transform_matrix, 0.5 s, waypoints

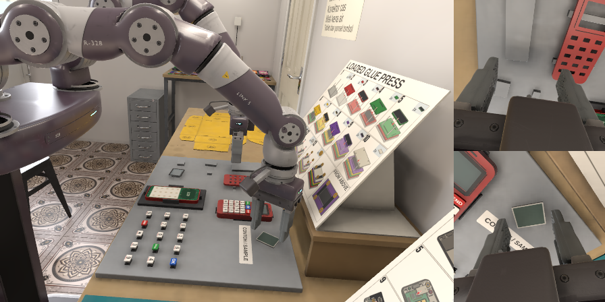R 605 -152 885, 0 0 -100, 84 -54 0, 54. L 532 162 915, 1 -1 -100, 0 -100 1, 76. Base. Camera 502 -679 1274, 0 92 -39, 100 3 7
right matrix: 0.536 0.844 -0.002 0.605 0.844 -0.536 0.000 -0.152 -0.001 -0.002 -1.000 0.885; gripper: 0.054
left matrix: 1.000 0.003 0.008 0.532 0.003 -1.000 -0.007 0.162 0.008 0.007 -1.000 0.915; gripper: 0.076
base: 0.000 0.000 0.000

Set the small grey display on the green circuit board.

right matrix: 0.536 0.844 -0.002 0.606 0.844 -0.536 0.001 -0.153 -0.001 -0.002 -1.000 0.865
left matrix: 1.000 0.003 0.008 0.533 0.003 -1.000 -0.007 0.162 0.008 0.007 -1.000 0.915
